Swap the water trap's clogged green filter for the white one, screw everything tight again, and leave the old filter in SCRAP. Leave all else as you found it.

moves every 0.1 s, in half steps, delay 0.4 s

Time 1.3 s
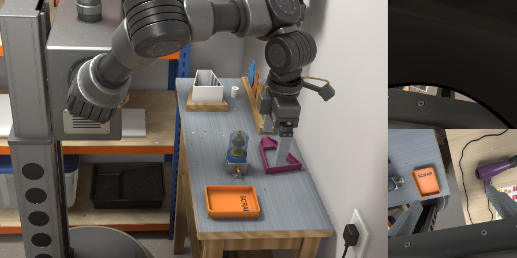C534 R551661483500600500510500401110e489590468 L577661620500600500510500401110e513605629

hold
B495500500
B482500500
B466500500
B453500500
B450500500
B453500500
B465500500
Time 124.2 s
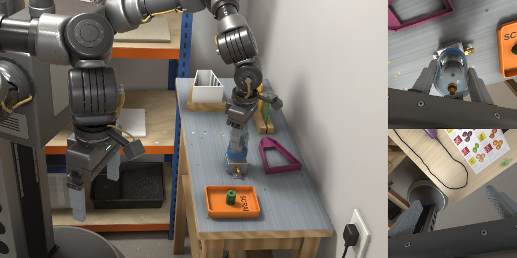C534 R467661435500600500465500406110e405590450 L543710554500600500457500410051e523623611

hold
L500504502500548500500
L500504502500596500500e489478493
L500504502500618500500
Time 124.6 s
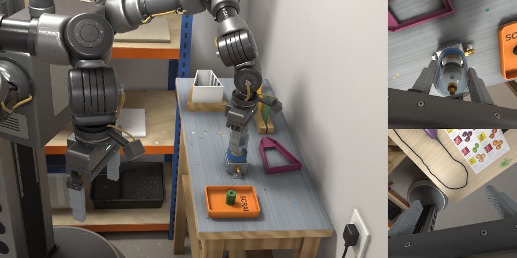C534 R467661435500600500465500406110e405590450 L543712554500600500457500410051e523624610

L500504502500622500500
L500504502500622500500
L500504502500622500500
L500504502500622500500e496494496
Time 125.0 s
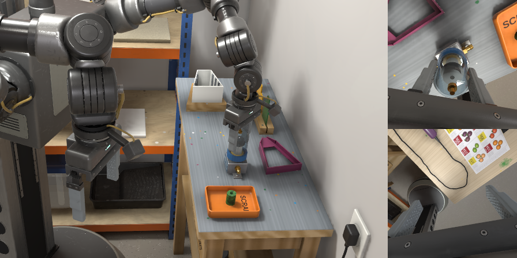C534 R467661435500600500465500406110e405590450 L543712554500600500423500436051e522621610

L502504502500622500500
L502504502500622500500e500502498
L502504502500622500500e502504500
L502504502500622500500e502504500
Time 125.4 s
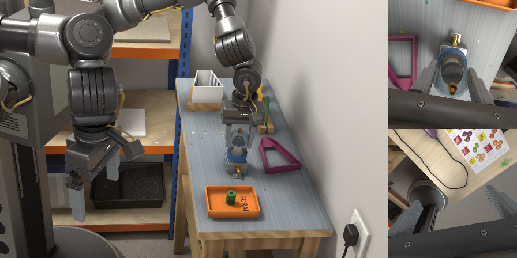C534 R467661435500600500465500406110e405590450 L543712554500600500402500518051e520618608

L502504502500622500500e502502500
L502504502500622500500e500500500
L502504500500622500500e502502500
L502504500500622500500e504506500
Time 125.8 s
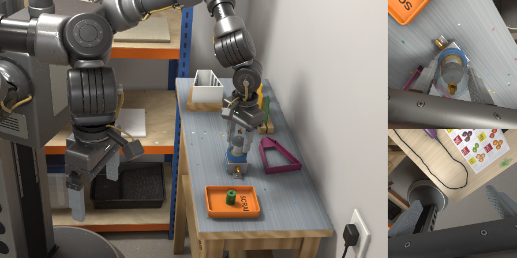C534 R467661435500600500465500406110e405590450 L543712554500600500450500587051e519617608

L502504500500622500500
L502504500500622500500e500502500
L502504500500622500500e504506502
L502504500500622500500
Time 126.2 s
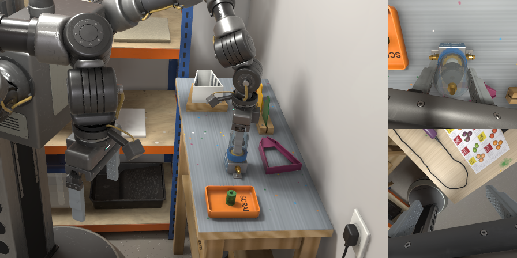C534 R467661435500600500465500406110e405590450 L543712554500600500535500594051e520618608

L500504500500624500500e500500500
L500504500500622500500e502506502
L500504500500622500500e502504500
L500504500500622500500e502504500
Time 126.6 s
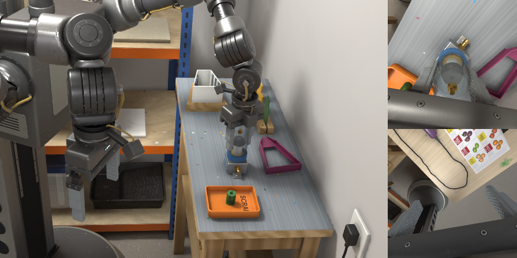C534 R467661435500600500465500406110e405590450 L543712554500600500594500534051e519617608

L500504500500620500500
L500504500500620500500
L500504500500614500500
L500504500500574500500
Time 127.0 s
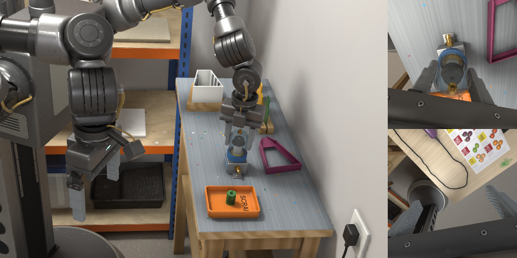C534 R467661435500600500465500406110e405590450 L543712554500600500586500449051e520617608

L500504500500530500500
hold
hold
L500500500
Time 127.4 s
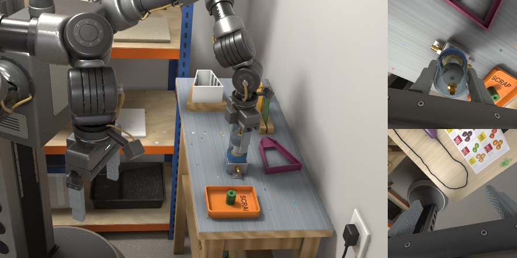C534 R467661435500600500465500406110e405590450 L543712554500600500523500403051e517614606

hold
hold
hold
L500500500500500500510
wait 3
L500500500500496500500
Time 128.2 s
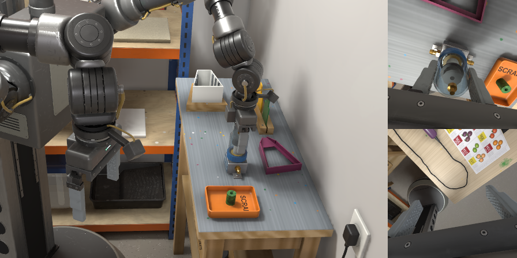C534 R467661435500600500465500406110e405590450 L543712554500600500517500401051e517614606

L500500500500460500500
L500502502500414500500
L500502502500384500500
L500502502500378500500
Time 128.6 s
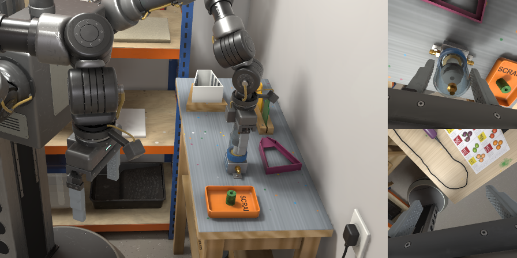C534 R467661435500600500465500406110e405590450 L543712554500600500517500401061e517614606

L500500500500376500500
L498500500500376500500
L500500500500376500500
L500500502500376500500
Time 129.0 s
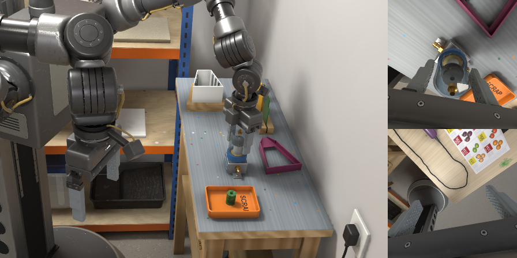C534 R467661435500600500465500406110e405590450 L543712554500600500571500430061e520619609

L500500500500376500500
L500498500500376500500e502506500
L500500500500376500500e498496498
L498498500500378500500e498494498
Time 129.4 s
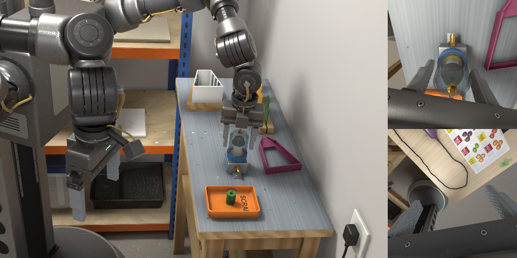C534 R467661435500600500465500406110e405590450 L543712554500600500599500512061e524625611

L498498500500378500500e500498500
L500500502500376500500e500502500
L500500500500374500500e498498498
L500500500500376500500
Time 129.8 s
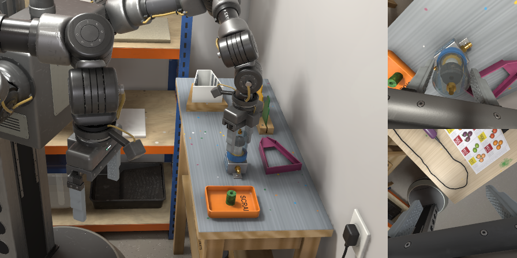C534 R467661435500600500465500406110e405590450 L543712554500600500553500585061e524625611

L500498500500376500500e500498498
L500500502500376500500e498496498
L500498500500378500500e498496498
L498500500500380500480e498498498
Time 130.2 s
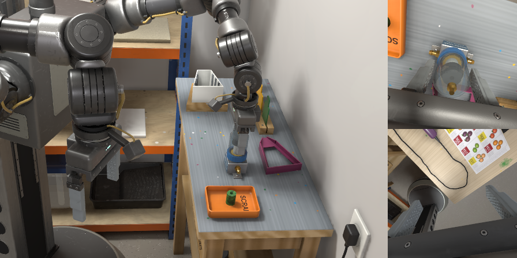C534 R467661435500600500465500406110e405590450 L543712554500600500467500594061e524626611

L500500500500416500500
L500500500500462500500
hold
hold
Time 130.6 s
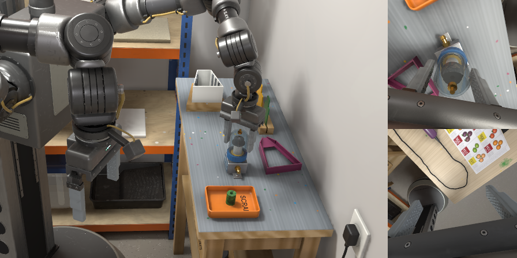C534 R467661435500600500465500406110e405590450 L543712554500600500406500534061e524625611

hold
L500500502500504500500
L500500502500542500500e492484497
L500500502500588500500
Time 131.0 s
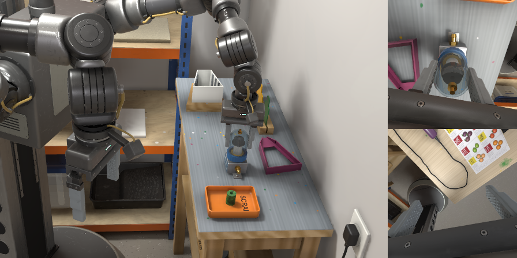C534 R467661435500600500465500406110e405590450 L543712554500600500400500507050e524625611

L500500500500616500500
L500500500500622500500
L500500500500624500500e483472488
L500500502500626500500
L500500502500624500500e490484495
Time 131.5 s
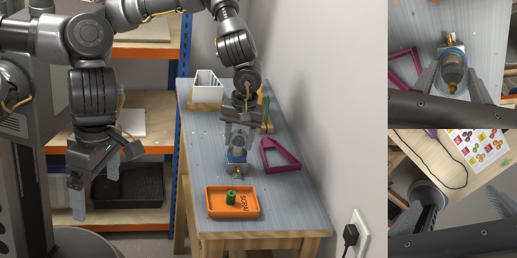C534 R467661435500600500465500406110e405590450 L543712554500600500411500546050e522622610

L500500502500622500500e502502502
L500500502500624500500e504506500
L500500502500624500500
L500500502500624500500e498498498
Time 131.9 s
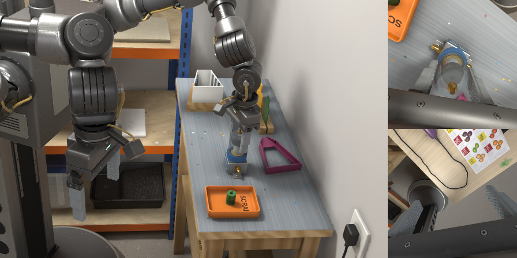C534 R467661435500600500465500406110e405590450 L543712554500600500481500598050e519617608

L500500502500624500500e502504500
L500500502500624500500e502502500
L500500502500622500500e500502498
L500500502500624500500e498498498
